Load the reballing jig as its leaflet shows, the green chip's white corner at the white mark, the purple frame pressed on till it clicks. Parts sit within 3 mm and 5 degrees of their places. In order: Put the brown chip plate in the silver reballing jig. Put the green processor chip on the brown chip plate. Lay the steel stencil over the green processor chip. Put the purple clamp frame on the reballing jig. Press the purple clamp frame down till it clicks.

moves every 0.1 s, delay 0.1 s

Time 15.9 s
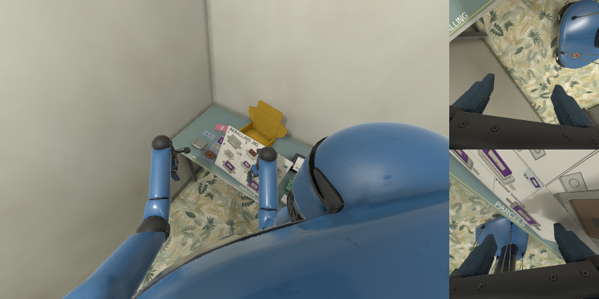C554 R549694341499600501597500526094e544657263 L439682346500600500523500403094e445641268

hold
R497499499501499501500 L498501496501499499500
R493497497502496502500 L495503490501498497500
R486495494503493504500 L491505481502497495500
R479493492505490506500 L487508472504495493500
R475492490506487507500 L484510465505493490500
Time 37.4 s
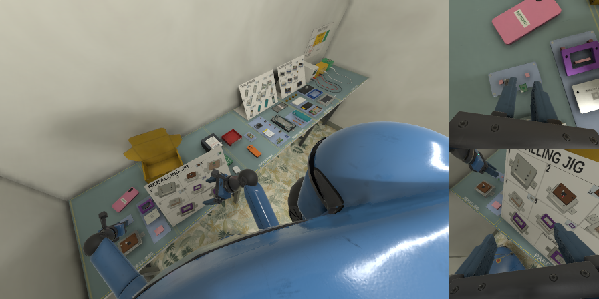C554 R482671313427568505506500600094e557652240 L369720289476585546595511530026e448657217

L499505501508484500500
L498506501509484500500
L498505500508485500500
L499505499507487499500
L499505500505490500500
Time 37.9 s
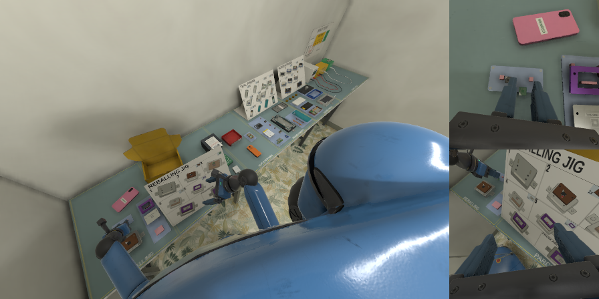C554 R482671313427568505506500600094e557652240 L368723289462578549582503558026e452657214

L500505500503494500500
L500503500
hold
L500500500
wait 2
L500504500
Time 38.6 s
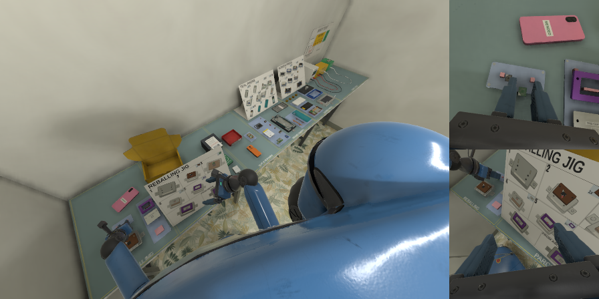C554 R482671313427568505506500600094e557652240 L368725289459577550577500564026e453657214

L500508500
L499508500
L500506500
L500503500
hold
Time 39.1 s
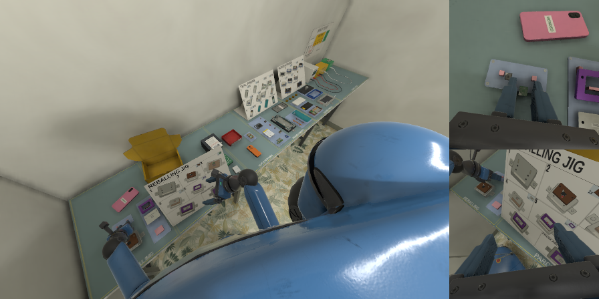C554 R482671313427568505506500600094e557652240 L368728289459577550577500564026e452657214

hold
L500500500500500500485
hold
hold
hold
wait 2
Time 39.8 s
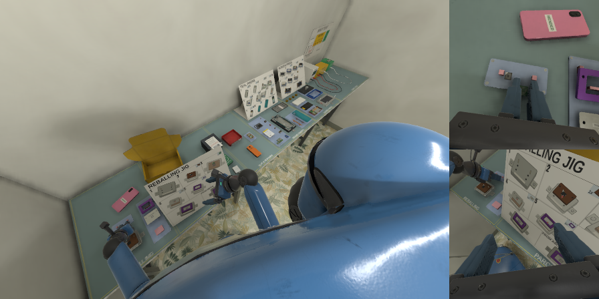C554 R482671313427568505506500600094e557652241 L368728289459577550577500564014e452657214

L500498500
L500493500
L500489500500501500500
L501488500500507500500
L502489500500512500500
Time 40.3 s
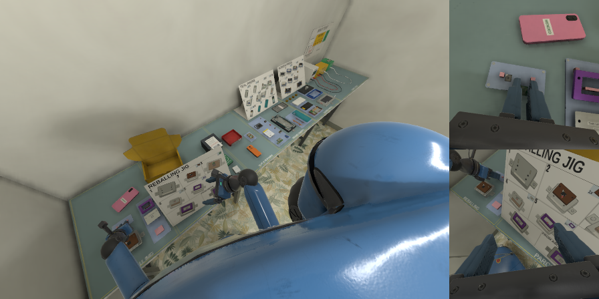C554 R482671313427568505506500600094e557652240 L368725289460577550578500562014e453657214

L503488500500516500500
L504488499500518500500
L505488498500519500500
L505489496500519500500
L506490494500519500500
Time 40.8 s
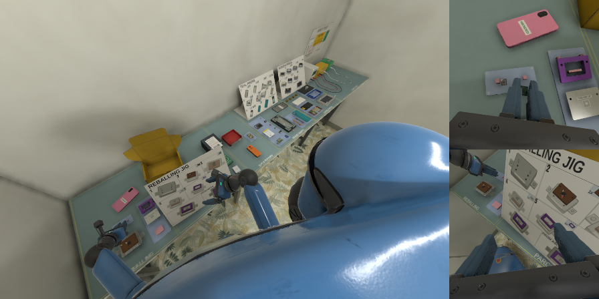C554 R482671313427568505506500600094e557652240 L370719288478577560594500534014e452657215

L507491492500518500500
L507493491500518500500
L508494490500519500500
L508496489500519500500
L508498488500519499500
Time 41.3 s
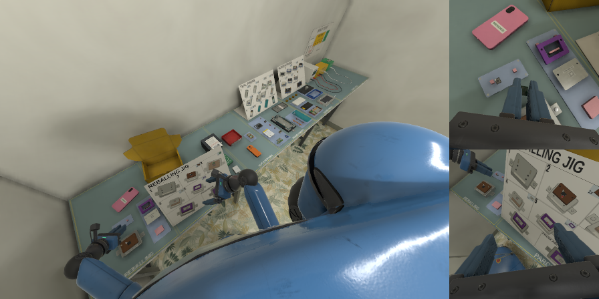C554 R482671313427568505506500600094e557652241 L374714283500576565600501499014e448657217

L508499488499519499500
L509500488499518500500
L508501488500518500500
L509502487500519499500
L508502487500519500500
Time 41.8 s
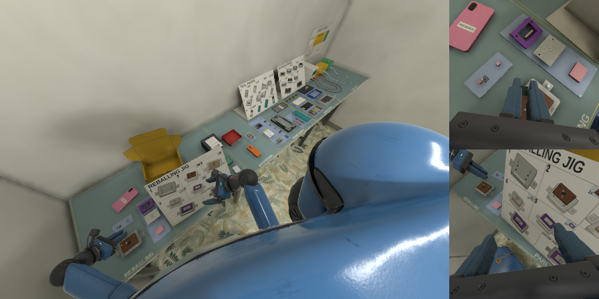C554 R482671313427568505506500600094e557652240 L378714276523576560593500464014e442657218

L508504487500519500500
L507506488499519500500
L506507489499518500500
L505508491500517500500
L504509493500515500500
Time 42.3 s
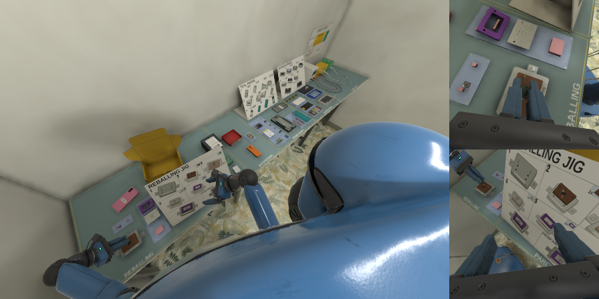C554 R482671313427568505506500600094e557652241 L382717270542577548575500433014e434656220

L503508496500511500500
L502507498499507500500
L501504499
hold
hold
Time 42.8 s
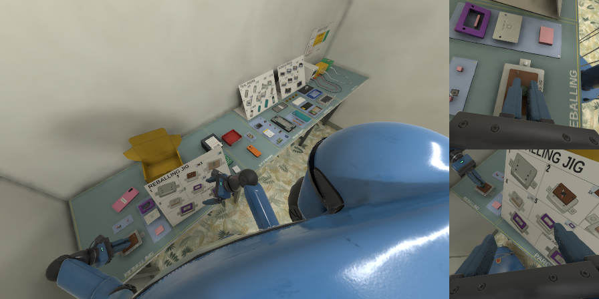C554 R482671313427568505506500600094e557652240 L384721268549577541564500423014e429655222

L500501500
L500503500
L500504500
L499503500
hold
L500500500
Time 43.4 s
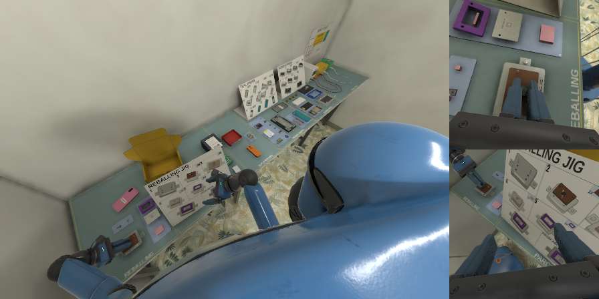C554 R482671313427568505506500600094e557652240 L383722268549577541564500423014e428654222

hold
hold
L501500500500501500500
L501499501
hold
L500500500
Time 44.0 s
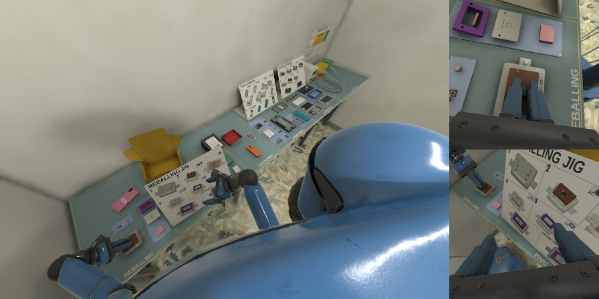C554 R482671313427568505506500600094e557652241 L384722268549577540563500423014e428654223

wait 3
L499499500
hold
L500501500
hold
hold
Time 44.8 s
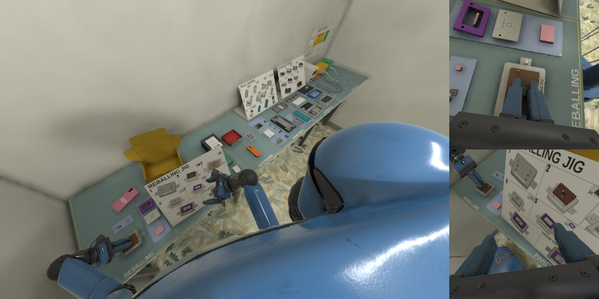C554 R482671313427568505506500600094e557652240 L383722268549577540563500423014e428654223

L500500500500500500511
hold
hold
hold
hold
hold
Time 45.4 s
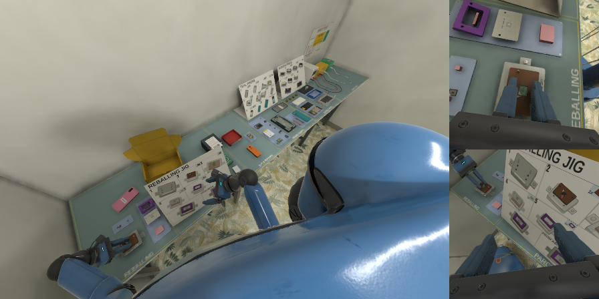C554 R482671313427568505506500600094e557652241 L383722268549577540563500423025e428654223

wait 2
L500494500
L501487501500500500540
L506481510500500500540
L512479520500500500540
L520485532500500499536
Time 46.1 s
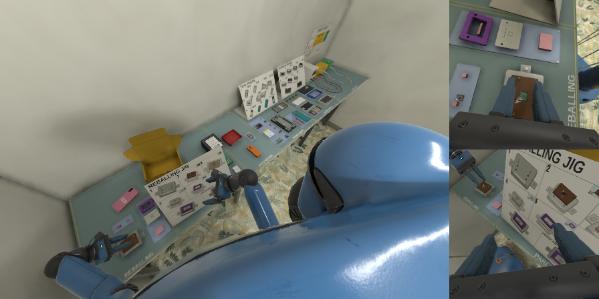C554 R482671313427568505506500600094e557652241 L385716272549577540563500423037e430655223

L525493541
L526499545
L526503545501499500500
L523509539
L519515531
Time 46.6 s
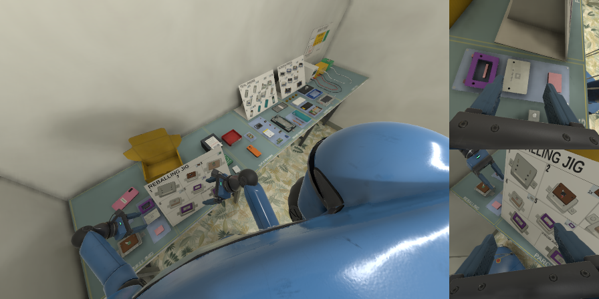C554 R482671313427568505506500600094e557652240 L399715294549577540564500423066e435655225

L511517520
L504516509
L501510502
hold
hold
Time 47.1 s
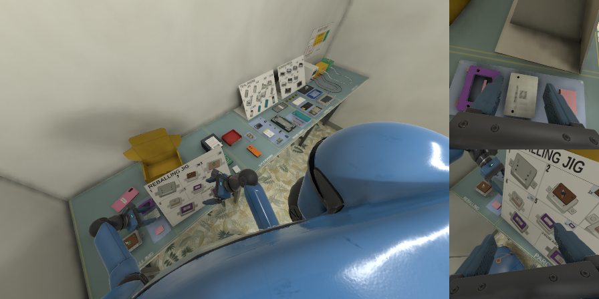C554 R482671313427568505506500600094e557652240 L403722301550577541564500423066e434655229

hold
L500506500
L500511500
L500511500
L500507500
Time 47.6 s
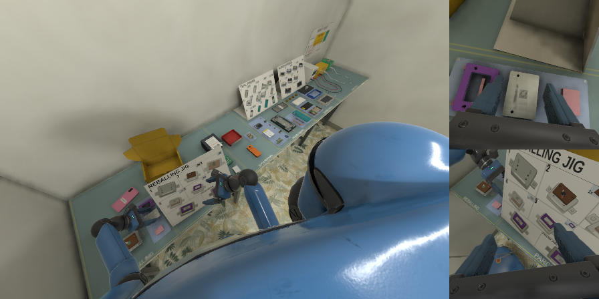C554 R482671313427568505506500600094e557652240 L403725301550576541564500423066e433655229

L499503500
L500501500
hold
L500500500500500500483
hold
L500499500
hold
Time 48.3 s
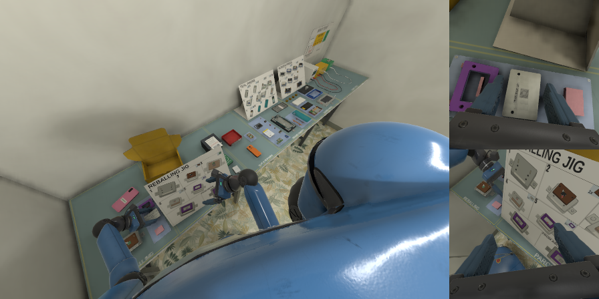C554 R482671313427568505506500600094e557652240 L403726301549576541564500423066e432655230

hold
hold
L500499500
L500494500
L499486498
L497477493
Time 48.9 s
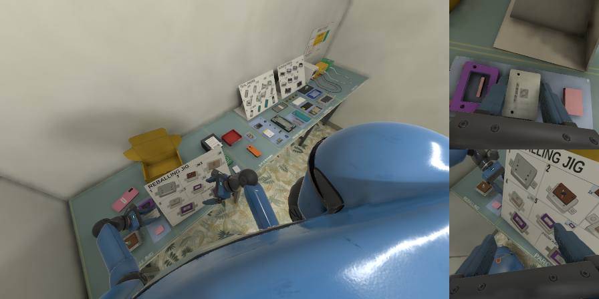C554 R482671313427568505506500600094e557652240 L403725301549577541564500423053e433655229

L493472485
L486477472
L480486460
L478495454
L477500454
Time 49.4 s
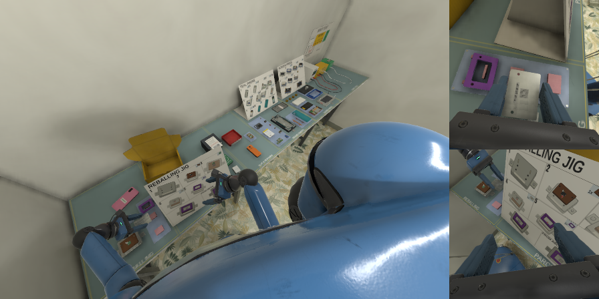C554 R482671313427568505506500600094e556652240 L397714289549577542564500423053e435656224

L479504457
L481508462
L488511475
L493512487
L497508495
